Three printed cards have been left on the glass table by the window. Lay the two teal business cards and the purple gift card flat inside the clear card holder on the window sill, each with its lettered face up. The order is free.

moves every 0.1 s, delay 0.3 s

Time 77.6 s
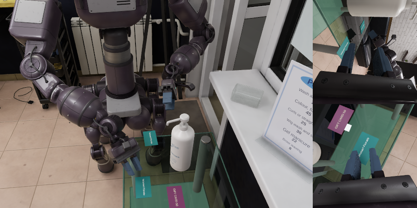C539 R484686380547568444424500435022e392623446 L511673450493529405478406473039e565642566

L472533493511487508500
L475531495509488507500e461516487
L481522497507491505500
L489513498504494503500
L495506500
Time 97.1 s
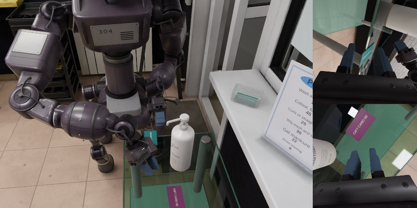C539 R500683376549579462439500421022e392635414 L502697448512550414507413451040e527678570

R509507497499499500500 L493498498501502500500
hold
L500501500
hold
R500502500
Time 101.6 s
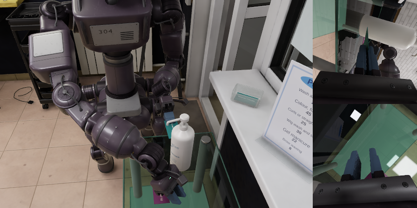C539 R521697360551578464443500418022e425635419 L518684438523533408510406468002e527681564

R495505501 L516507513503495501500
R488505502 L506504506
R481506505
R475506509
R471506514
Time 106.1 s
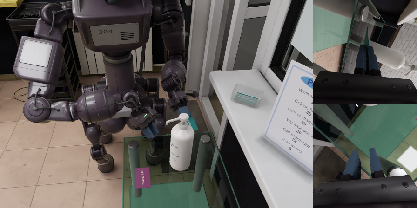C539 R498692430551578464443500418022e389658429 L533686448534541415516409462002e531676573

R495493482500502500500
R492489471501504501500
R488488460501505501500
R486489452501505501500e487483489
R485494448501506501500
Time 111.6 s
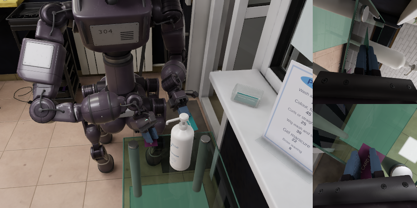C539 R498697429543580458429501429022e392662433 L533686448534541415516409462002e531676573

R500487500500500501500
R500482500
R499489500
R500496500
hold
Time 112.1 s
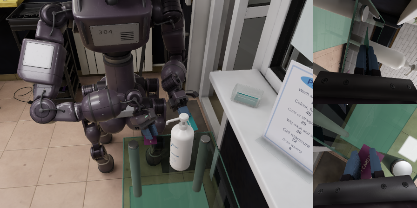C539 R497694431542581459429500429022e393662433 L533686448534541415516409462002e531676573

hold
R500500500 L500500500
R500494499499500500500e500489497 L500494499499500500500e500497500
R500484498e500471495 L501485498e500493499
R500474497498500499500e500454495 L501476499499500499500e501488498
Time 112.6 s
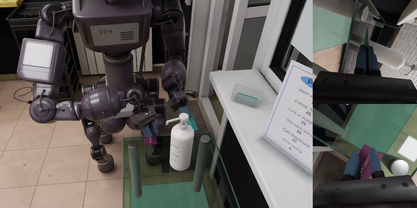C539 R497692431542581459429500429022e393660432 L533686448534541415516409462002e531676573

R500471499e500449497 L500472500499500500500e502485498
R500471499e500450499 L500472500e503484498
R500475500e500454503 L500476500500500500500e503484498
R499478501e500457505 L500479501e503483499
R500480502e500460507 L500481501e502483499
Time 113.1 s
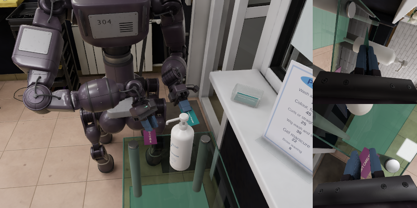C539 R498680430542580457429499429022e393645430 L533675447534538414516408465002e532672572

R500481501e501461507 L500481500e502483499
R500482501e501462508 L500483501501500500500e502482500
R499482501501500500500e501461507 L499482502502500501500e502481500
R499485501e502462507 L500485502e502481500
R499491501502500500500e503466508 L500490501e501481501
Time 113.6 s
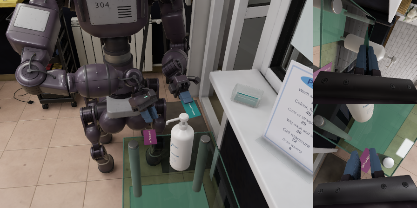C539 R498669430542580457429499429022e393622432 L533663447535538414515408465002e533664571

R499499501e504479504 L500499501501500500500
R500502501
L500503500501500500500
hold
hold
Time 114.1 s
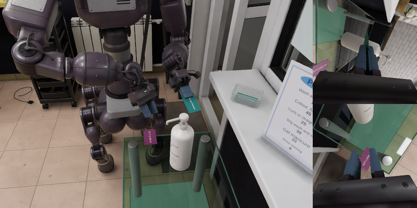C539 R497664431542581459430501429022e394604435 L533659448534541415516409463002e534655571

R494497499500501501500 L498493498501499500500
R486497497500502501500 L498487495502497500500
R472495495500504500500 L502474489503494499500
R460494493500505500500 L511465485505492499500
R452493491500506500500 L523459482506490498500
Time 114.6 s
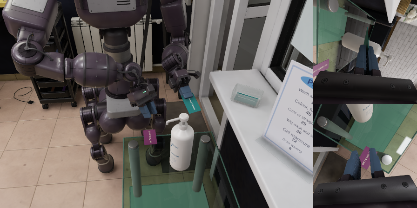C539 R496664431541581459429500430022e394605435 L533657447535542416516409462002e534655571

R450493490500507500500 L534460482507489498500
R449492491499507500500 L542463485507489498500
R448492491500507500500 L546467488507489499500
R448493491500506500500 L550471493507488499500
R448492491500506500500 L553474497507488498500
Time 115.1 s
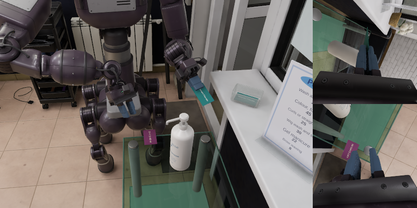C539 R471660426536581454421500438022e371600436 L546637439550549429521413455002e537658547

R451493492500507501500 L555480504507489498500
R455493492500506501500 L555486512507489498500
R467495494500504500500 L549495520507489498500
R478497496500503500500 L540502525506490498500
R490499499 L527506523504493499500
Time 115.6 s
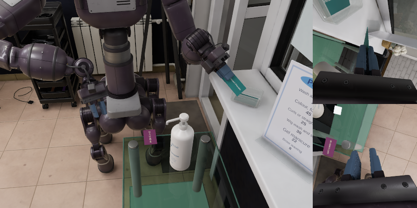C539 R448657423531581451415500447022e352593440 L570626438563555445528418450002e547653534

R497499499 L516505516503496499500
L507503508
hold
hold
hold
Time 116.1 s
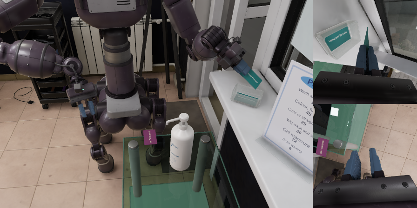C539 R440656421529581450414500450022e344589444 L586628448570557458532422447002e554651539

hold
hold
L499499500
L499498500
hold
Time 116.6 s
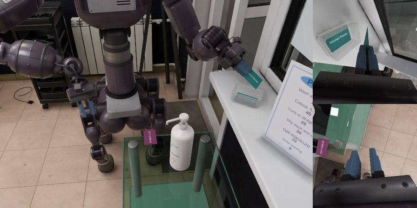C539 R440656421529581450414500450022e344589444 L586628448571557458532422447002e554651539

hold
hold
L501505499
L501510499
L501517498500499500500
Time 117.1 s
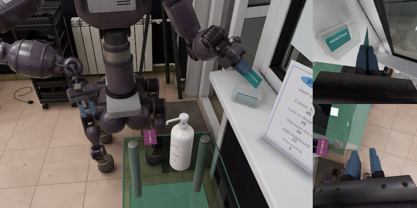C539 R440656421529581450414500450022e344589444 L586627448570557458532422447002e554651539

L501521497499499500500
L500522495499499501500e488506504
L499519495497498502500
L500516495494495503500
L502516497491493505500
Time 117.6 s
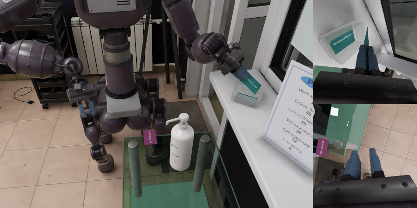C539 R440656421529581450414500450022e344589444 L586635447571557459533421448002e552652541

L503516498489491506500
L503515499488491507500
L503512499491493505500
L503508500495496503500
L501505500498498501500
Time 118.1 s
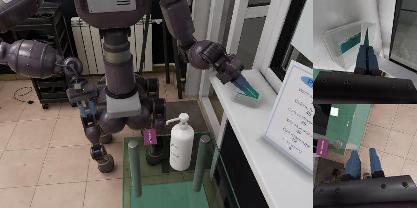C539 R440656421529581450414500450022e344589444 L587644444570557458546418466002e542656541

hold
hold
hold
L500500500500500500510
hold
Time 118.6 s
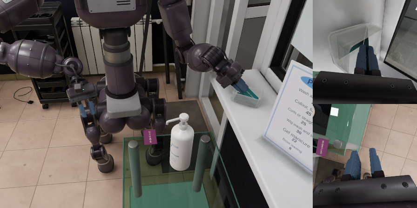C539 R440656421529581450414500450022e344589444 L588646444571557458550418471002e540657542

hold
hold
hold
L500500500501500502500
L499500500503500505500
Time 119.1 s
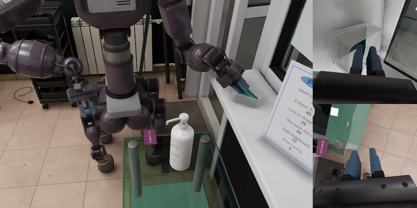C539 R440656421529581450414500450022e344589444 L588646444571557458550418471012e540657542

L498501501506500509500
L496502502508500513500
L496502502508500515500
L495501502508500515500
L494496504507500511500
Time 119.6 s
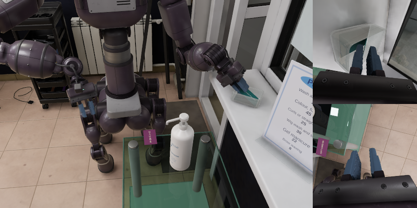C539 R440656421529581450414500450022e344589444 L587647445565566462557425467012e541656539

L493492504504500507500
L493491504
L495494502
L498497501
hold
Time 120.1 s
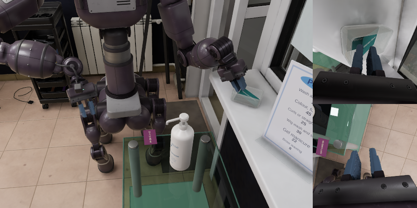C539 R440656421529581450414500450022e344589444 L584645446551581470570441459012e542655532

hold
hold
L497494502500501500500
L492490503499503499516
L478491504498507498500
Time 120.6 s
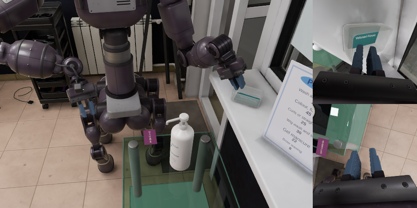C539 R440656421529581450414500450022e344589444 L583644447551581470570441459012e542655531

L462498505497510498528
L451508504496512497500
L447517502495513497500
L447524501495514497500e471508535
L447527500495514497500
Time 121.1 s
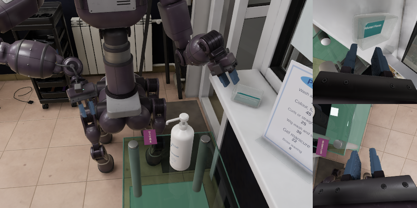C539 R440656421529581450414500450022e344589444 L572641449549578462563438454039e540656535

L447529499495514497500
L449530499495514497500
L450531499495514497500
L450532499495514497500
L450533499495514497500
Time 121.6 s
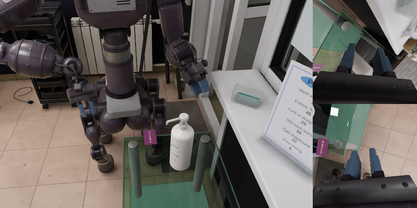C539 R440656421529581450414500450022e344589444 L542655449541571442545429446040e525659555

L450534498495514497500
L451535498495514498500
L452535498495514497500
L453536498495514497500
L453536497495514497500e489500504
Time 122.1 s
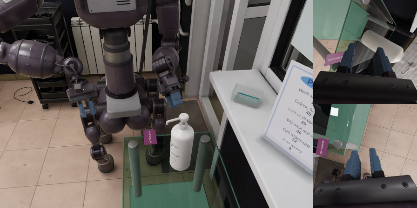C539 R440656421529581450414500450022e344589444 L516672449529563428528422444040e519658567

L457536497495513498500e489500501
L464533497496512498500e491501498
L478525497497509498500e498501496
L490517497498506499500
L498508498
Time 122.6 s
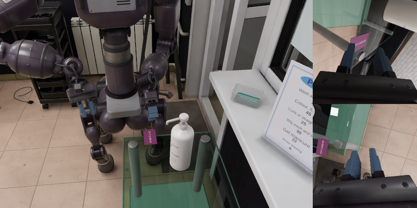C539 R440656421529581450414500450022e344589444 L495689447515555418512417446040e515658569

L500503499500501500500
hold
hold
hold
Le511500496
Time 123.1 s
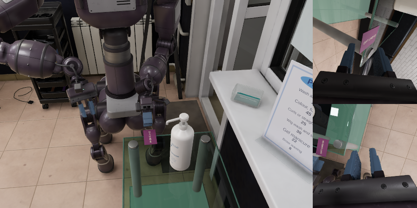C539 R440656421529581449414500450022e344589444 L491695446510553416507415448040e515659567

Le523500491
Le529500487
L500500500e530500486
Le527499486
L501500499497500500500
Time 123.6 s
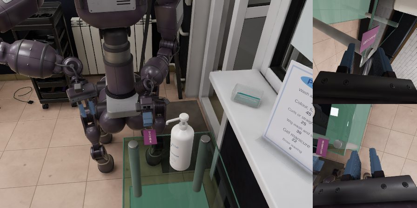C539 R440656421529581450414500450022e344589444 L491695447510553416507415447040e519659565

L501501498494500499500
L501502498490500498500
L502502496486501498500
L502504497483501498500e485500509
L502503496483501498500e492501501
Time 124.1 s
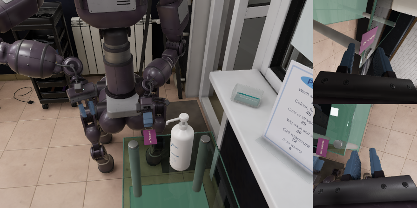C539 R440656421529581449414500450022e344589444 L491695446510548413506412452040e528658562

L501503493486501498500
L502502490489501499500
L501500487
L501500487497500500500
L501500489
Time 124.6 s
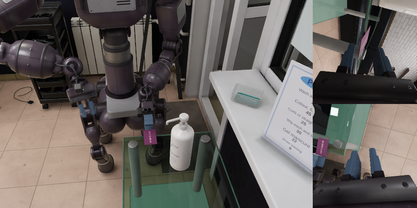C539 R440656421529581450414500450022e344589444 L492697443510523403503403477040e523659563

L501500493
L501500497
hold
hold
L500500500500500500460
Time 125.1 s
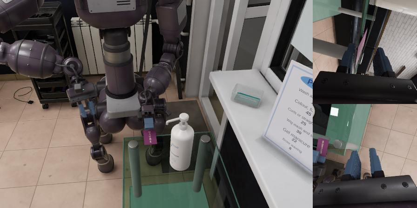C539 R440656421529581450414500450022e344589444 L492697438510519402503402481040e524660558

hold
hold
hold
hold
hold
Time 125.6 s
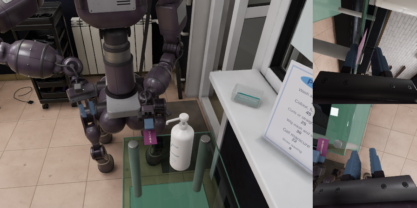C539 R440656421529581450414500450022e344589444 L492697438510519402503402481024e524660557

L500501500
hold
hold
L501495500502499500500
L504488500503497500500
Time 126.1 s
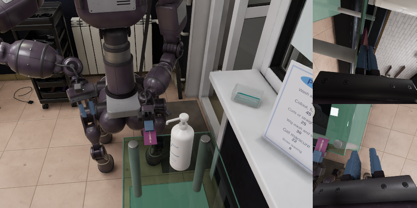C539 R440656421529581450414500450022e344589444 L492697438510518402503402482000e524660557

L512475499504495500500
L523465499505492500500
L531457498506490500500
L535455498507489500500
L537454498507489499500
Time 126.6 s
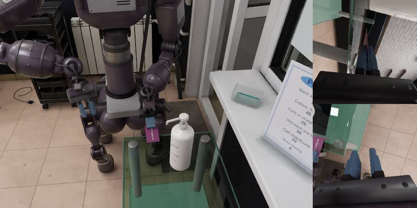C539 R440656421529581450414500450022e344589444 L496690438515523404504403478000e521659560

L538455498507489499500
L539456499507489500500e519498488
L541457500507489500500
L542457500507489500500
L542459501507489500500
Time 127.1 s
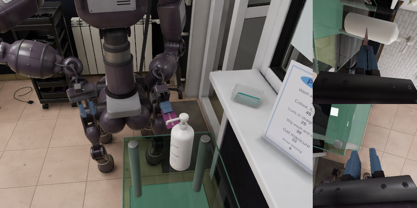C539 R440656421529581450414500450022e344589444 L514667437533534412508406467000e526659561

L543459501507489500500
L545461503507488500500
L547463504506488500500
L548465504506489499500
L550468506507489499500
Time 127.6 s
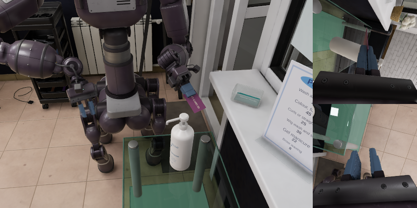C539 R440656421529581450414500450022e344589444 L536645437548545425516411457000e535658551

L551471508507489500500
L554477511507488500500
L555483513507488500500
L552494515507489500500
L546502515506491500500
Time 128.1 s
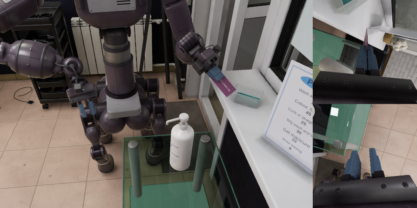C539 R440656421529581450414500450022e344589444 L562628440562552441525416451000e545654539

L533508513504493499500
L520507509502496499500
L509504505501498500500
hold
hold
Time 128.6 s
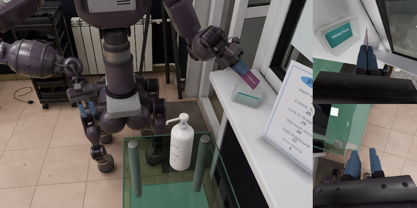C539 R440656421529581450414500450022e344589444 L584628447570557458532421447000e555650538

hold
L500505499
L501511499500501499500
L501517498500502499500
L501519497
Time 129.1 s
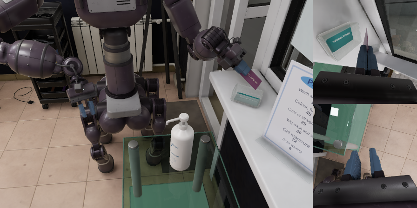C539 R440656421529581450414500450022e344589444 L586628448570558459533422447000e555650540

L500518495498500501500
L500517495497498502500
L500515496494495504500
L502514497491493506500
L503513498489491506500
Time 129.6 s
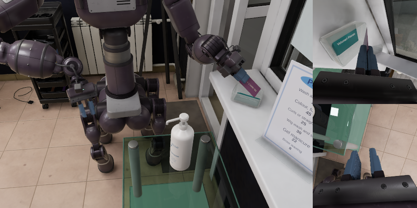C539 R440656421529581450414500450022e344589444 L586637446570557457533421448000e553651543

L503513499489491506500
L503511499492494505500
L502507500495497503500
L501503500
L500501500
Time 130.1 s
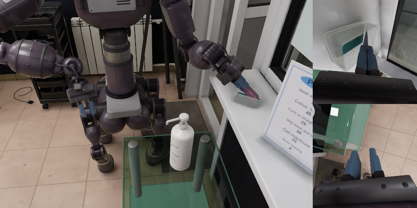C539 R440656421529581450414500450022e344589444 L587644445570557457547418467000e545655543

hold
hold
L500500500500500500512
hold
hold
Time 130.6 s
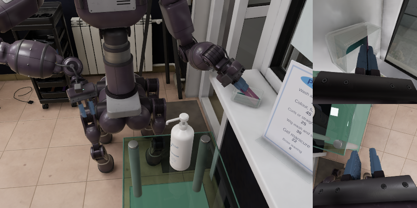C539 R440656421529581450414500450022e344589444 L588645444570557456548418470000e544655543

hold
hold
hold
L500500500501500501500
L499501500502500503500
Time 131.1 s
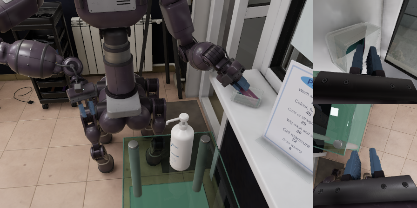C539 R440656421529581450414500450022e344589444 L588645444570557456548418470012e544655543

L499501501504499507500
L497502502507499512500
L496502502509500515500
L495502503510500515500
L494498503508500512500
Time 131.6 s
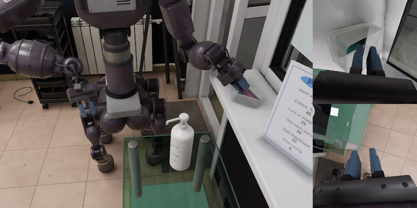C539 R440656421529581450414500450022e344589444 L587645445566564460554423467012e544655542

L492492504505500508500
L490486506502500504512
L487480508e497501493
L486477508500500500540
L487479507500500500540
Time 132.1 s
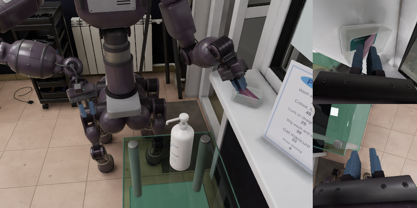C539 R440656421529581450414500450022e344589444 L584643447550581469568441457012e545654533

L491486505500500500540
L496494503500500500530
hold
hold
hold
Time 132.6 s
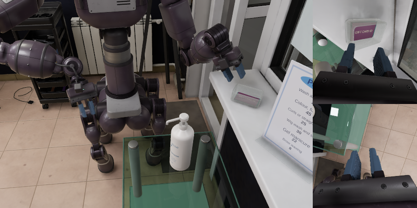C539 R440656421529581449414500450022e344589444 L578635450550581469568441457048e545654531

hold
hold
R500500500500500500518 L494496499499501499506
R500500500500500500536 L486491499498503497522
L474483498496505494500
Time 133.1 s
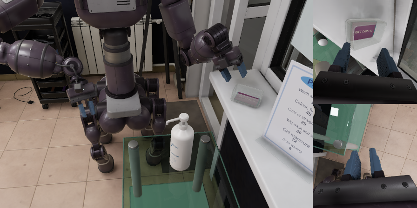C539 R440656421529581450414500450022e344589444 L578635450550581469568441457056e545654531

R500500500500500500540 L467479498494507492508
R500500500500500500540 L471482498495506492500
R500500500500500500540 L480488499497504495500
R500500500500500500527 L491494499498502497500
L497498499499501499500
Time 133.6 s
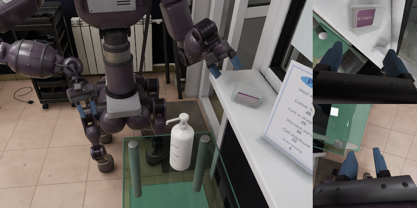C539 R440656421529581450414500450042e344589444 L567628450555573459559432456085e544654531

L500500500
hold
hold
hold
hold
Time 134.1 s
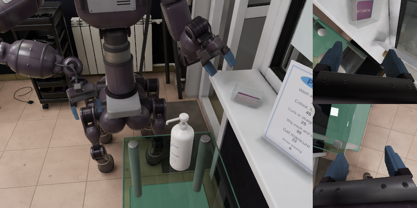C539 R440656421529581450414500450076e344589444 L564625450556570456555429456085e544654531

hold
hold
hold
hold
hold
